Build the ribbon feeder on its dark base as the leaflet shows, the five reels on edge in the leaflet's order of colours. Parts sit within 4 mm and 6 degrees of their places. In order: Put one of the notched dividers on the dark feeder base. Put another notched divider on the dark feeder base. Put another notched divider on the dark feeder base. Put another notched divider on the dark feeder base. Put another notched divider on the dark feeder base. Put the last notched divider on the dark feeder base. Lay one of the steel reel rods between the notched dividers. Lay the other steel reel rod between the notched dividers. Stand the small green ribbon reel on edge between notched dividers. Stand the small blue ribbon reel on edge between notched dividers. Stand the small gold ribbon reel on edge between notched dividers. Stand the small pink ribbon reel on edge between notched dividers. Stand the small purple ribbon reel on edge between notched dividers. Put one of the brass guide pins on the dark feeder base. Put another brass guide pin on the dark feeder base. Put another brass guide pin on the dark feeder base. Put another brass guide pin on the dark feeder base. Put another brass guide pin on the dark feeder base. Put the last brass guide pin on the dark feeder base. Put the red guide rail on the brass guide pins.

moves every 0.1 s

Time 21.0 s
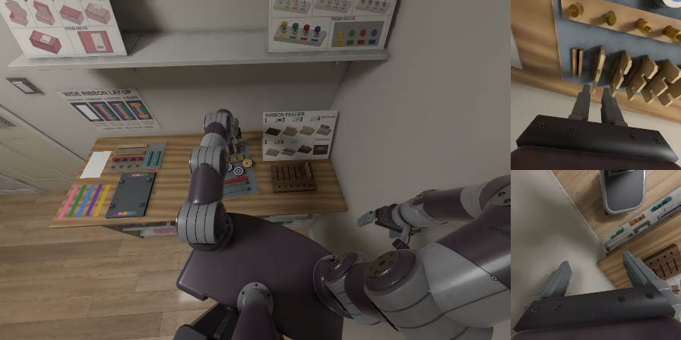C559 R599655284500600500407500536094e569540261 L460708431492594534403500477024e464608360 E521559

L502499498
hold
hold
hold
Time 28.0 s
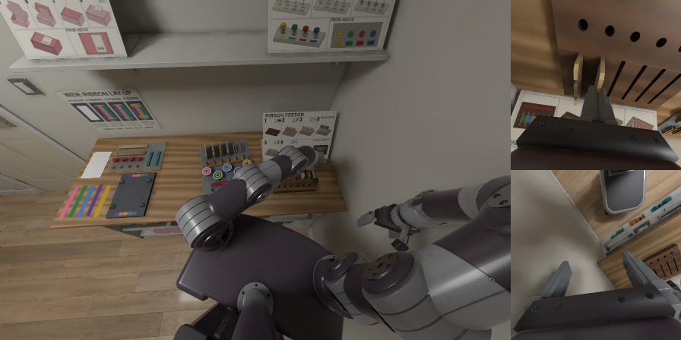C559 R598656285500600500407500536094e568541261 L564716383497594535400499494005e523618329 E521559

L499506499
hold
hold
L498499499500500499519
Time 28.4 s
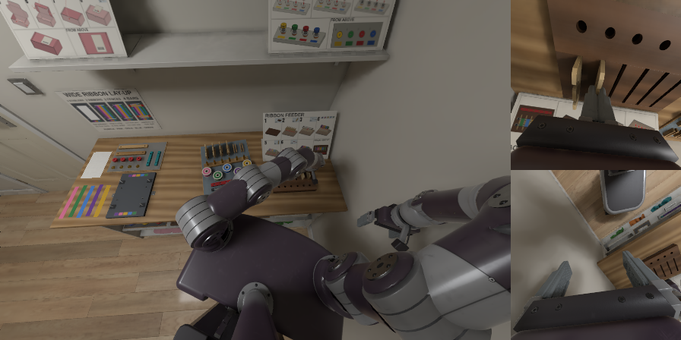C559 R598656285500600500407500536094e568541261 L564718383497594535400499494005e523620329 E521559

hold
L499499500500500500500
hold
L499497499
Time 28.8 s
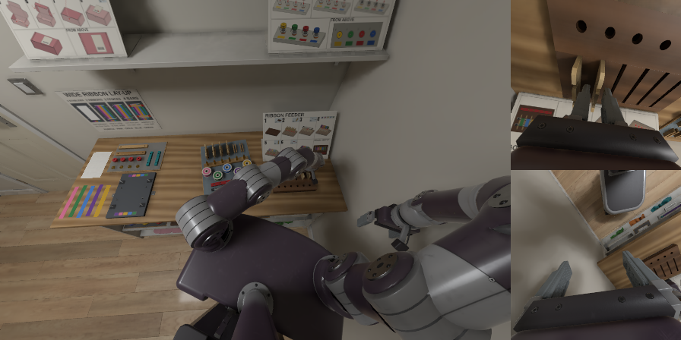C559 R598656285500600500407500536094e568541261 L563718383498594535400500494024e523620329 E521559

L499487499
L498476500
L494468500
L487466501498499500500
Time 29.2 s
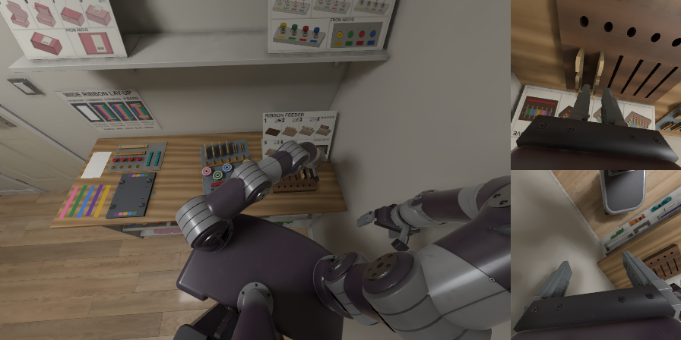C559 R598656285500600500407500536094e568541261 L563709383498594535400500494024e523610330 E521559

L471476506495499500500
L456489510493498500500
L449496511492498499500
L446498512492498499500
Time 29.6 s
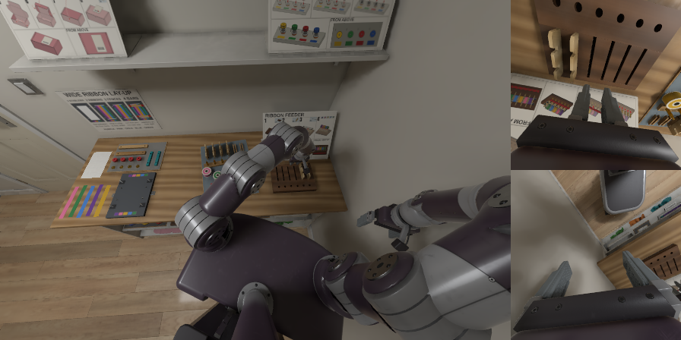C559 R598656285500600500407500536094e568541261 L549703387498596528400500492024e514597337 E521559

L447498513493497500500
L447498513494497500500
L448498514496498500500
L448498516497498501500
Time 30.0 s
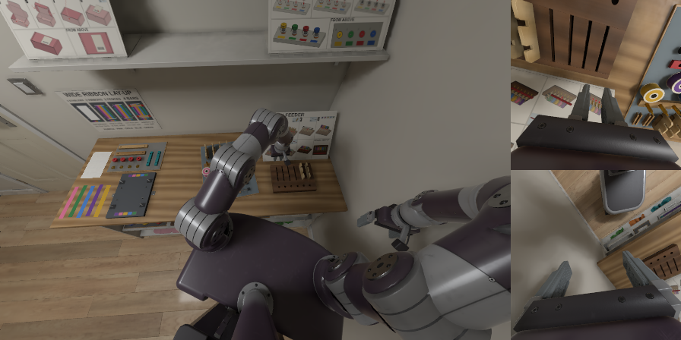C559 R599656285500600500407500536094e568541261 L524702393499598518401501489024e501592345 E521559

L449498517498498501500
L450498518499498500500
L450499519500497500500
L450499520
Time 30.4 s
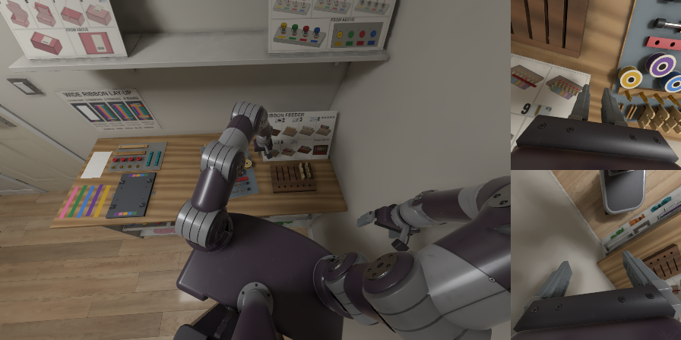C559 R599656285500600500407500536094e569541261 L502702401498599516401501485024e488591351 E521559

L450498520502498501500
L450498521503497501500
L452498523504498502500
L452498524505498502500
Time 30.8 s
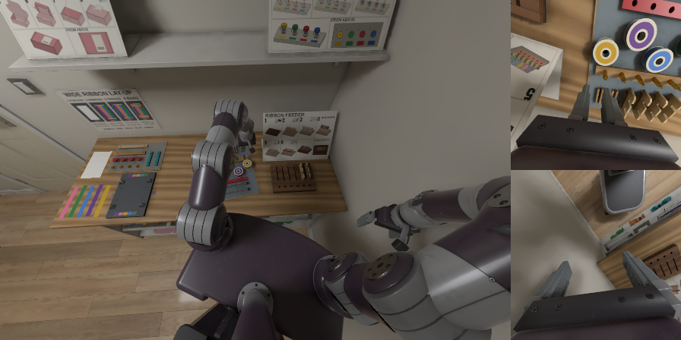C559 R599656285500600500407500536094e569541261 L480702411497598519402500482024e474592356 E521559

L452498525506498502500
L453498527508498502500
L453498527509498502500
L456499525508498502500
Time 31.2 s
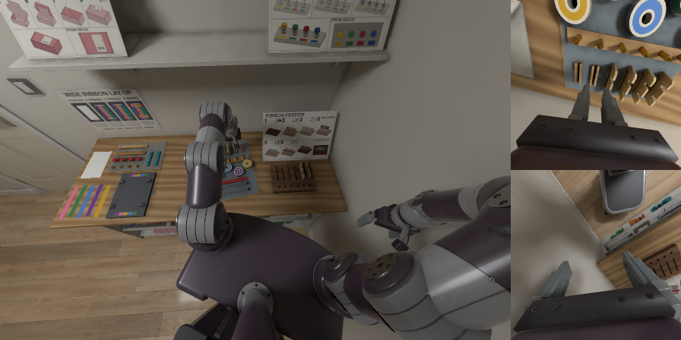C559 R599656284500600500407500536094e569541261 L459701423494596529402500479024e462596358 E521559

L468506519506498502500
L482514511
L493517504502499501500
L499514501
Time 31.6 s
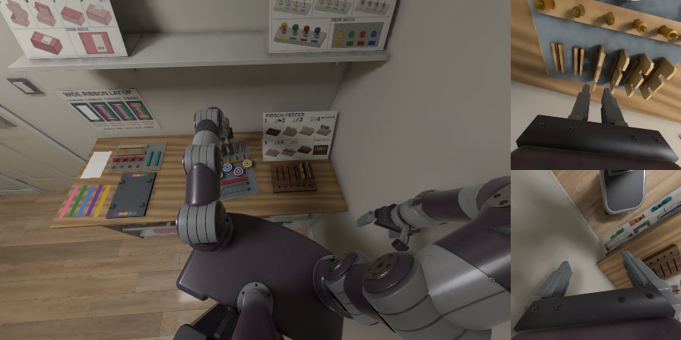C559 R599656284500600500407500536094e569541261 L449707428492594533403500477024e457604359 E521559

L501507499
L501501499
hold
hold
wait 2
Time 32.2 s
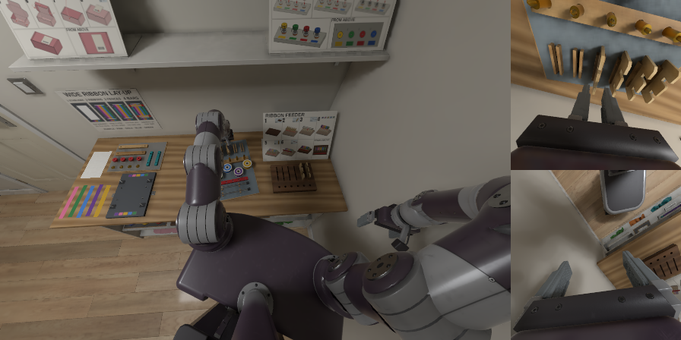C559 R599656284500600500407500536094e569541261 L449709428492594534403499477024e457607359 E521559

L501499499
hold
L501499499
hold
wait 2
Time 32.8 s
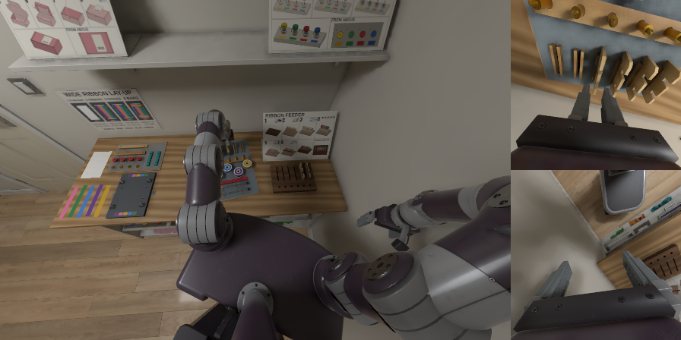C559 R599656284500600500407500536094e569541261 L450709429492594534403499477024e457607359 E521559

L499506498
L499514498
L499518498
L499517499
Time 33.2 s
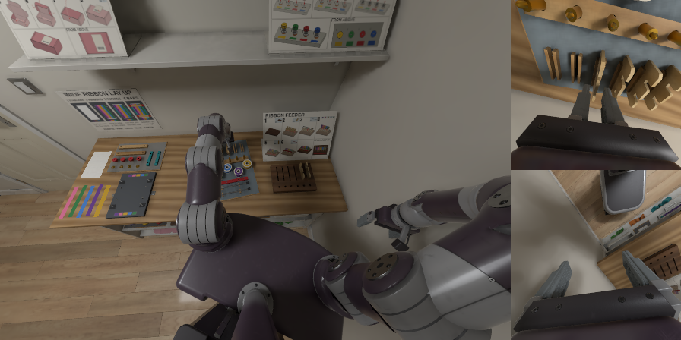C559 R599656285500600500407500536094e569541261 L449715428492594534403499477024e457612359 E521559

L500514500
L500510499
hold
hold
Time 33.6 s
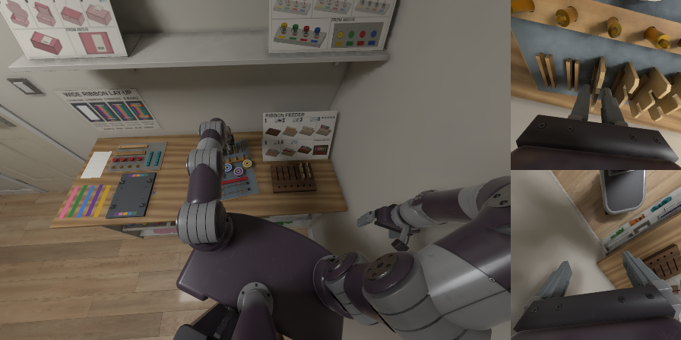C559 R599656284500600500407500536094e569541261 L449720428492594534403499477024e457617359 E521559

L500499499
hold
L500499499500501500476
hold
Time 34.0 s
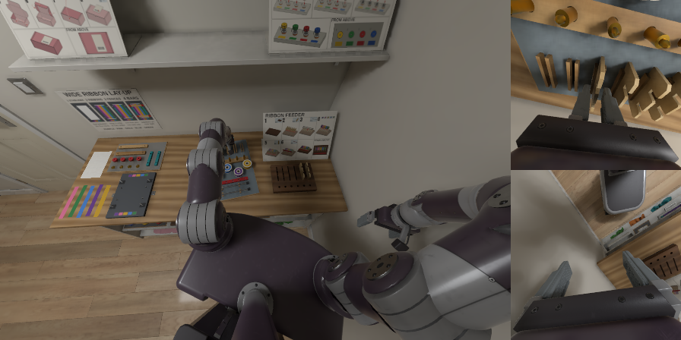C559 R599656284500600500407500536094e569541261 L449720428492594534402499478009e457617359 E521559

hold
hold
L500497499
L500487499
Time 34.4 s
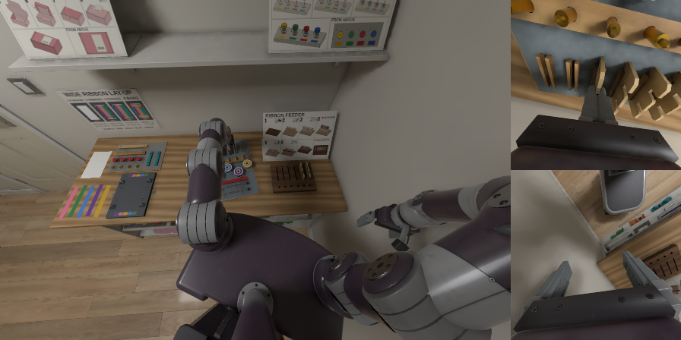C559 R599656284500600500407500536094e569541261 L449720428492594534402499478005e457617359 E521559

L501475498
L505466495498500500500
L511462492496500499500
L522467485493501498500
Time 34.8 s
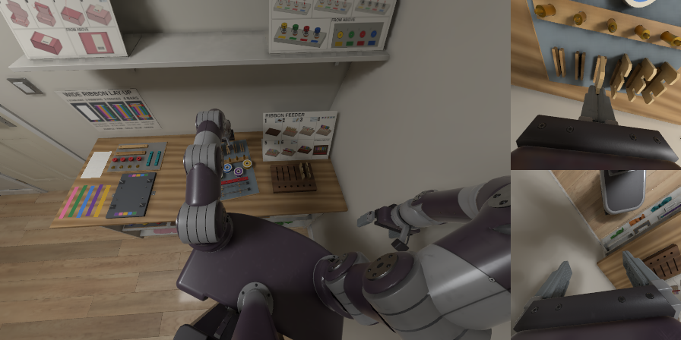C559 R599656284500600500407500536094e569541261 L451706427492594532402500478005e458603359 E521559

L534475478490501498500
L542484472488502498500
L547492469487502497500
L549496469488502497500
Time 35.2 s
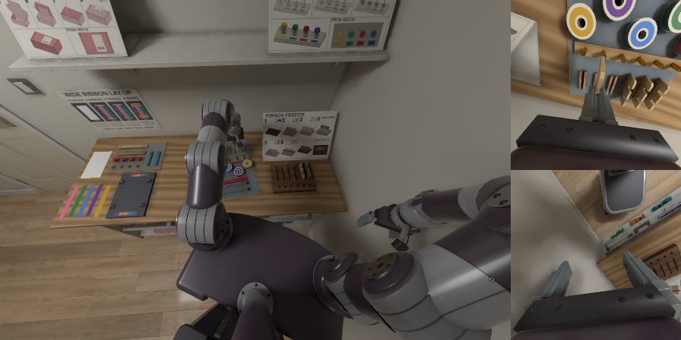C559 R599656285500600500407500536094e569541261 L468699416496598517402499480005e467593357 E521559

L549497470489502497500
L549496472491502498500
L550496472494503498500
L550497473496503499500
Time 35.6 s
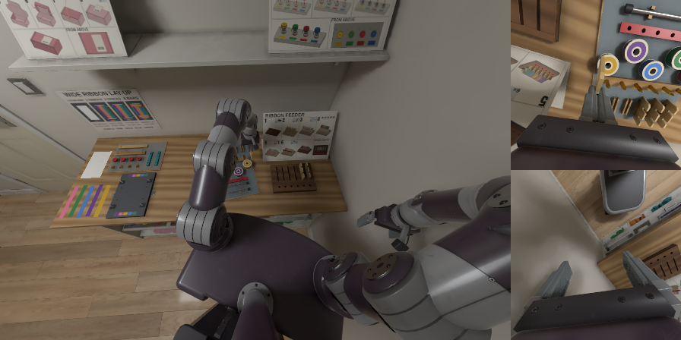C559 R599656284500600500407500536094e569541261 L487698405498600505401499483005e480590354 E521559

L550497476497502499500
L551497477500502499500
L551497479502502500500
L551497480504502500500
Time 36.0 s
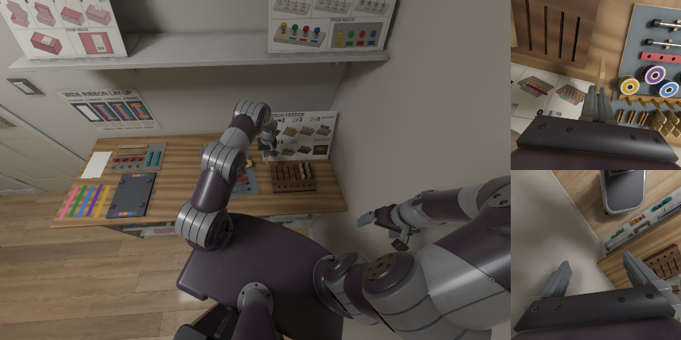C559 R599656284500600500407500536094e569541261 L512697394499600505401499487005e493589348 E521559

L552497481506502500500
L551497483509503500500
L551497485511503500500
L551497486512502501500
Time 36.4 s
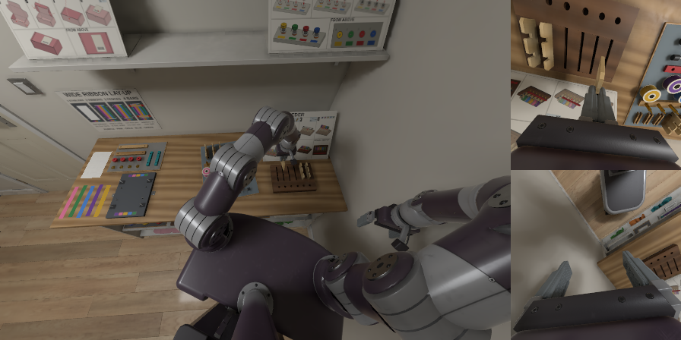C559 R599656285500600500407500536094e568541261 L532696388498599515400499490005e507588339 E521559

L550499487513502501500
L541510490512502500500
L529521493509502500500
L515528496
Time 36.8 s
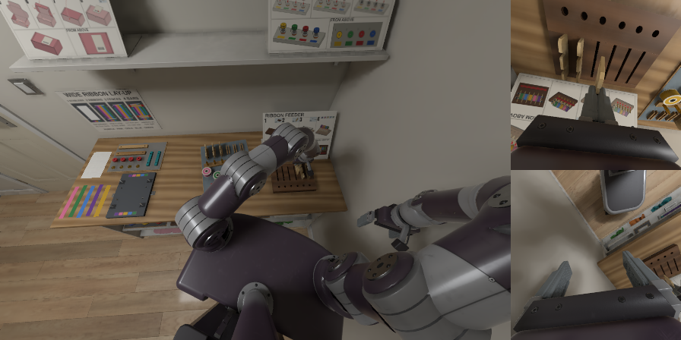C559 R598656285500600500407500536094e568541262 L554700383497594534400499493005e519597331 E521559

L503529499
L499524500501500499500
L498516500
L498508499
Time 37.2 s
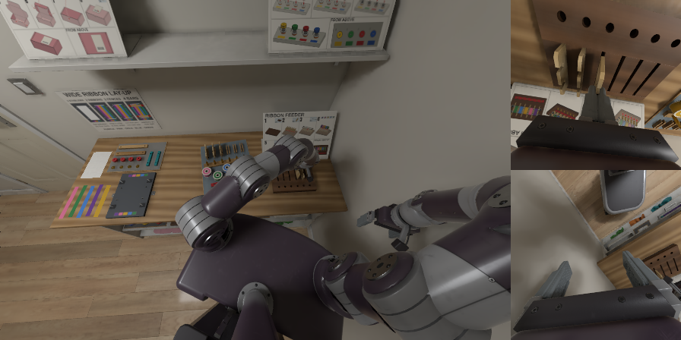C559 R598656285500600500407500536094e568541261 L555711382497594535400500493005e521607331 E521559

hold
hold
L498499500
hold
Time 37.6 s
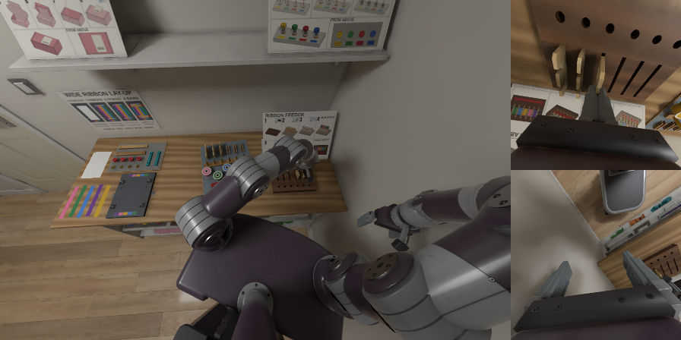C559 R598656285500600500407500536094e568541261 L555712383497594535400500493005e520607331 E521559

Re500501500 Le503496504
hold
hold
L498503500
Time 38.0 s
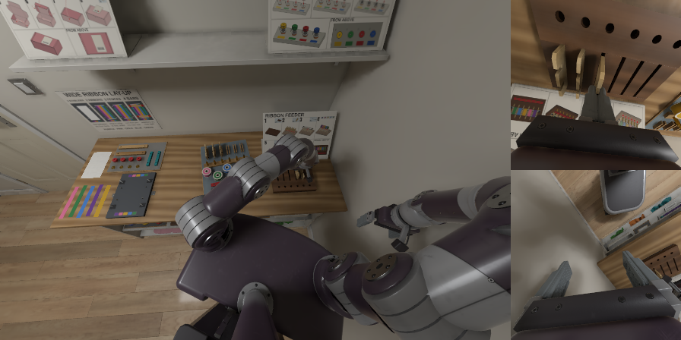C559 R598656285500600500407500536094e568541261 L555712383497594535400500493005e521606332 E521559

L498507500
L498508500
L499507500
L499508500
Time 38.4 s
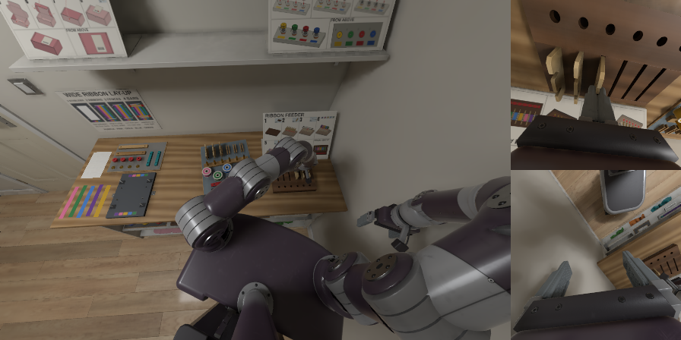C559 R599656285500600500407500536094e568541261 L555716383497594535400500493005e521610332 E521559

L498509499
L498507499500500500500
hold
hold
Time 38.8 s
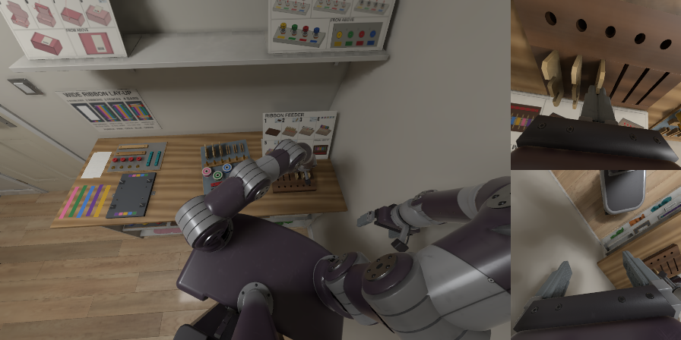C559 R598656285500600500407500536094e568541261 L555718383498594535400500494005e521613332 E521559

L498499500500500500519
hold
hold
hold
L499497499
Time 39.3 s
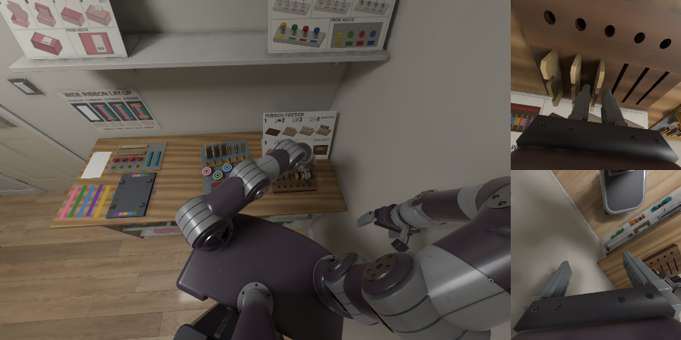C559 R599656285500600500407500536094e568541261 L554718383497594535400500493024e521613332 E521559

L499487499
L499476500
L495468501
L487466503498499500500
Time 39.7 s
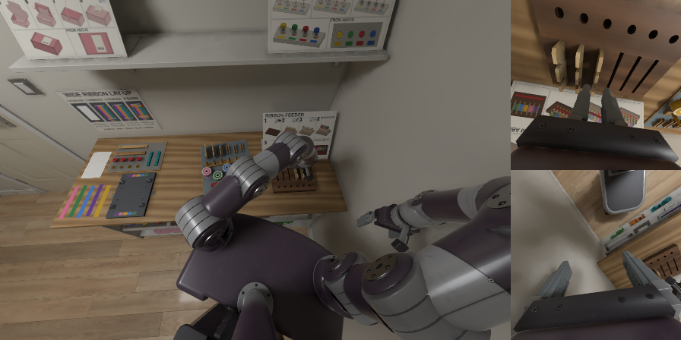C559 R598656285500600500407500536094e568541261 L553707383498594535400500494024e520604332 E521559

L471476508495499500500
L456489514493498499500
L449496517492498499500
L448498517492498500500
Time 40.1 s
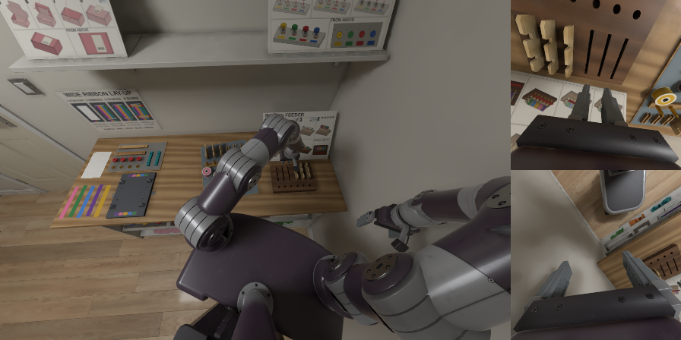C559 R598656285500600500407500536094e568541261 L538703389498596527400500492024e511594339 E521559

L448498516494498500500
L449498516495498500500
L450498516496497500500
L449498517497497500500
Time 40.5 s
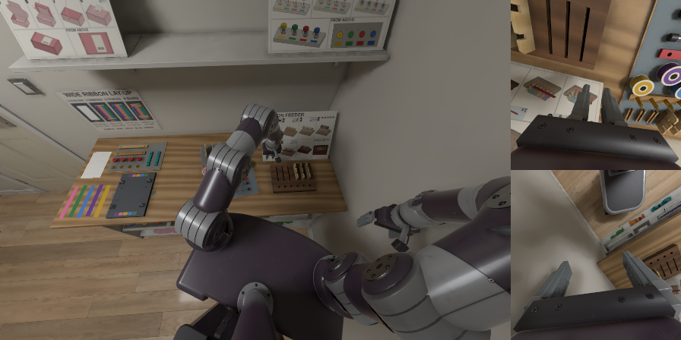C559 R599656285500600500407500536094e568541261 L512703397498598518401500488024e497591348 E521559

L449498518498498500500
L450498518498498500500
L450499518500498501500
L449499518501498501500
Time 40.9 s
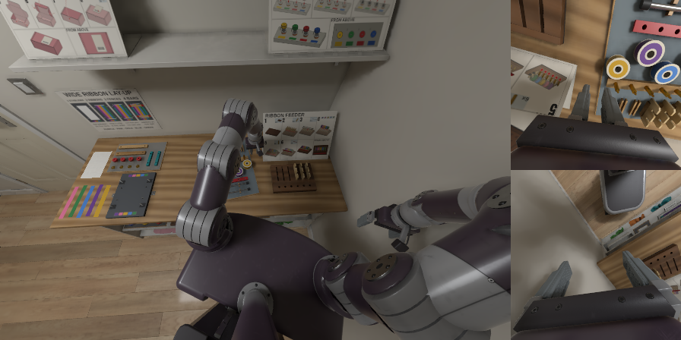C559 R599656284500600500407500536094e569541261 L490702405498599516401500485024e483591354 E521559

L449498518502498501500
L449498519503498501500
L449498519504498501500
L450498518505498502500
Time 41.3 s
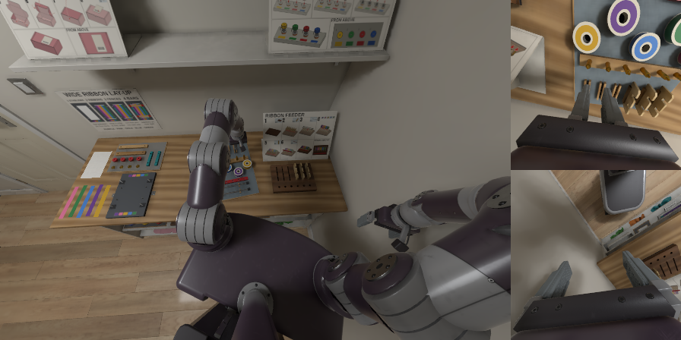C559 R599656284500600500407500536094e569541261 L468702414497598520402500482024e469592357 E521559

L450498519507498502500
L450498520507498502500
L450498520508497502500
L452499518508498502500
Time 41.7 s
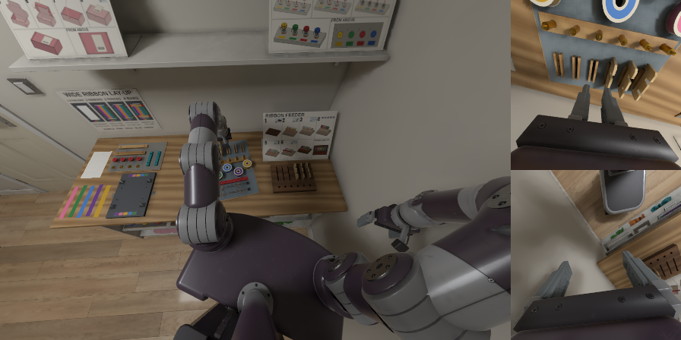C559 R599656284500600500407500536094e569541261 L445702423494595530402500479024e456596358 E521559

L466507513506499502500
L481515507504499502500
L493517503
L500514500
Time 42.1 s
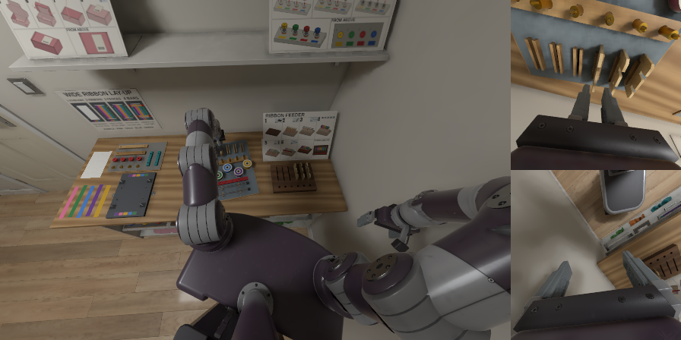C559 R599656285500600500407500536094e569541261 L438708426492594533402500478024e450603358 E521559

L501507499
hold
hold
L501507499
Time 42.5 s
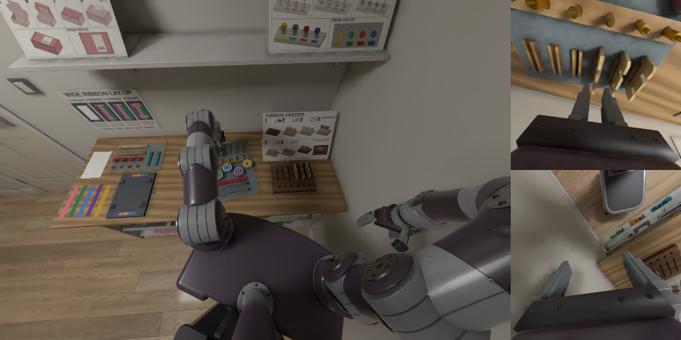C559 R599656285500600500407500536094e569541261 L438709426492594534403499478024e450605359 E521559

L501515500
L501518499
L501517499
L500514499
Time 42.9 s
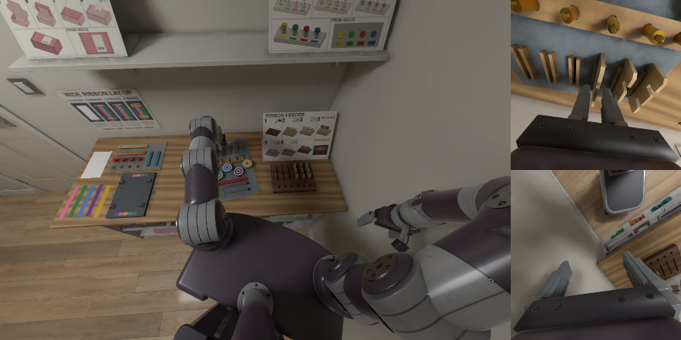C559 R599656284500600500407500536094e569541261 L438718426492594534403499478024e450613359 E521559

L500510499
L500504499
hold
hold
hold
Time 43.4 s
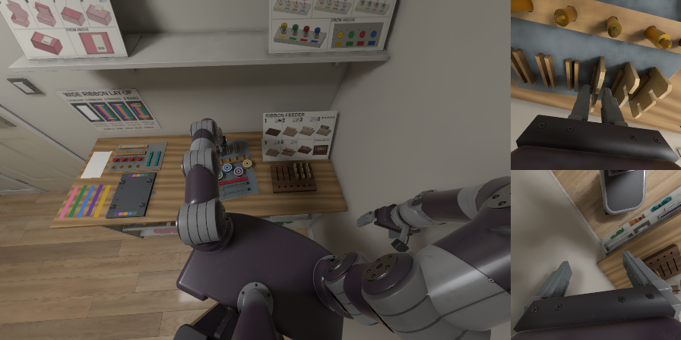C559 R599656285500600500407500536094e569541261 L438720426492594534403499478024e450616359 E521559

L500499499500500500476
hold
hold
hold
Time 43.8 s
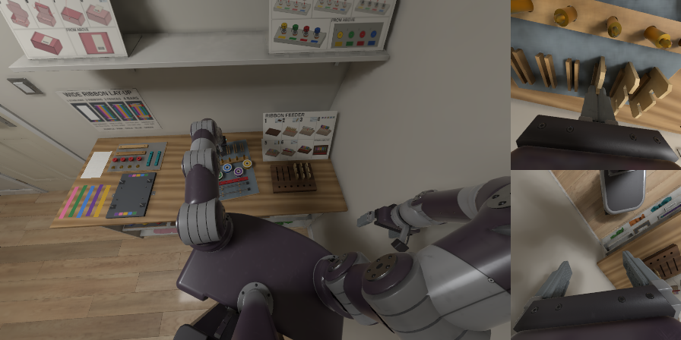C559 R599656285500600500407500536094e569541261 L438720426492594534403499478005e450616359 E521559

L500492499
L500480499
L503470498
L508464495498500499500
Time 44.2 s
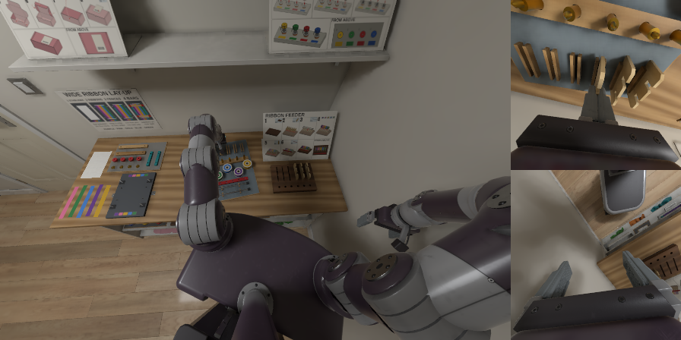C559 R599656284500600500407500536094e569541261 L438713426492594534402499478005e451608359 E521559

L518464490495500499500
L531470485491501498500
L541480480488502497500
L548490477487502497500
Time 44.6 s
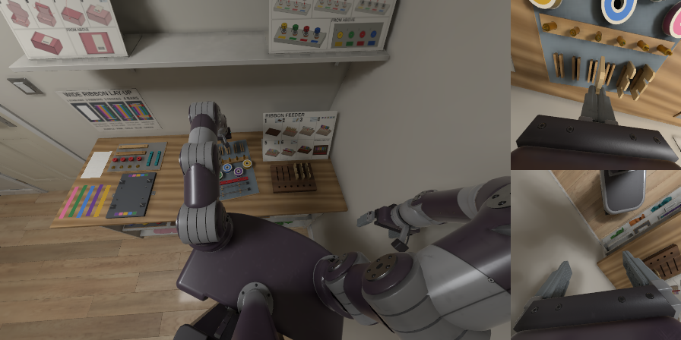C559 R599656285500600500407500536094e569541261 L450700420494597524402499479005e457595358 E521559

L552495475487502497500
L552497475488502497500
L552497476491503498500
L552497476493503498500
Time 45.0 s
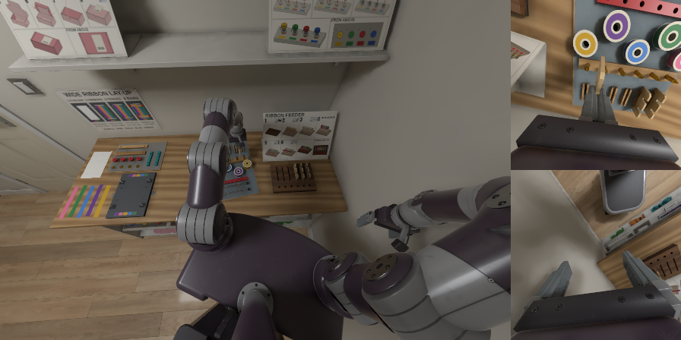C559 R599656284500600500407500536094e569541261 L470699411498600509402499482005e470592357 E521559

L552497476495502498500
L552497476497502499500
L552497477499502499500
L551498478500502499500
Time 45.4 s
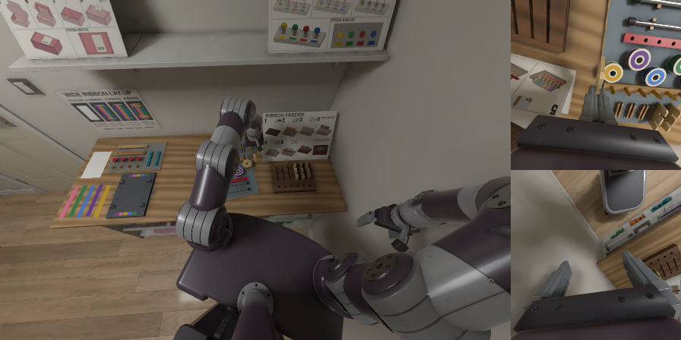C559 R599656284500600500407500536094e568541261 L493698401499600503401499486005e483589353 E521559

L551497479503502500500
L550498479505502500500
L550498480507502500500
L550497480509502500500
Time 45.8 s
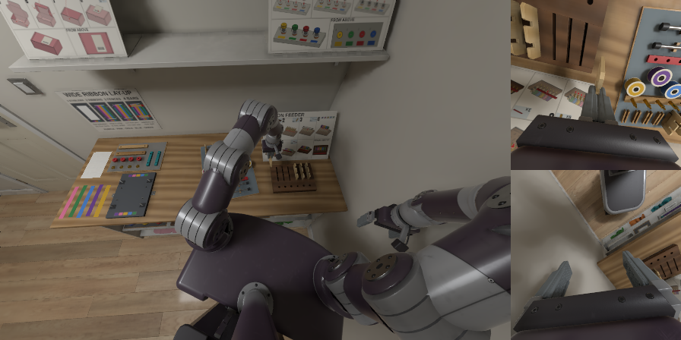C559 R599656284500600500407500536094e568541261 L518697392498599511401500489005e498587346 E521559

L550497481511503501500
L550497482513503501500
L544504483512502501500
L534515487510501500500
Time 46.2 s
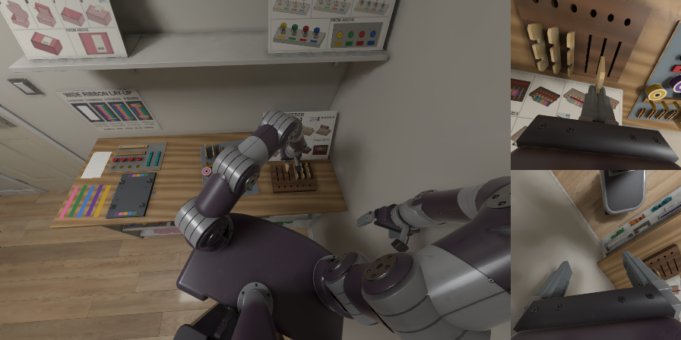C559 R599656285500600500407500536094e568541261 L540697384497596529400499492005e512588335 E521559

L521525492507501499500
L508530497
L500527499
L498520500
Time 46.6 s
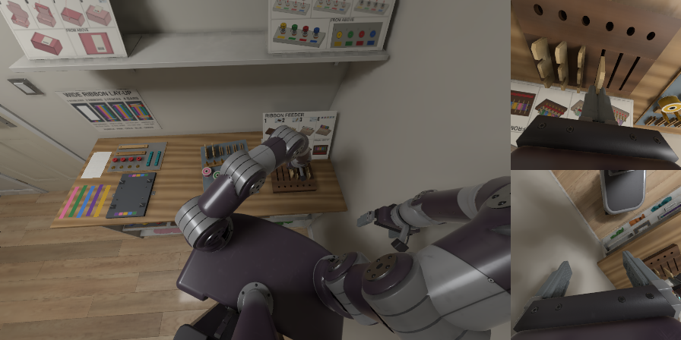C559 R598656285500600500407500536094e568541261 L546708382497594534400500493005e517600333 E521559

L498512500
L498505499
hold
hold
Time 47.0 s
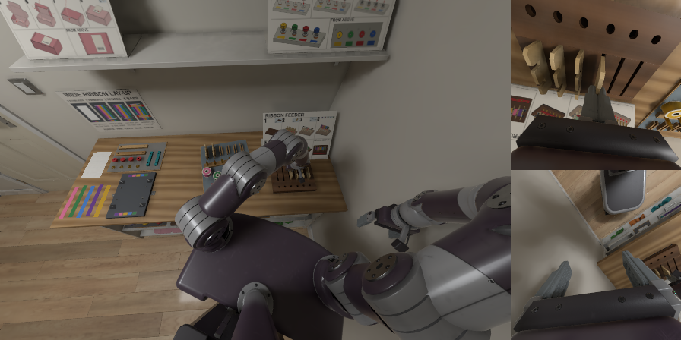C559 R599656285500600500407500536094e568541261 L546713382498594535400500493005e517603333 E521559

L498499500
hold
hold
L497499500
